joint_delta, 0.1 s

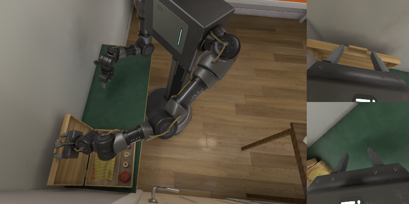R joints 0 -7 5 113 -40 -101 94, 434 -212 121, 24 -3 -97, -86 -47 -20, 58. L joints 63 10 -42 46 -45 -19 44, 811 68 327, 61 -54 -58, -66 -75 0, 82. Torso joints 907. Base. Camera 602 440 1155, -29 -31 -91, -77 63 3

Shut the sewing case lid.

R500500499501500500501500 L515473489428524530469500 B500500500
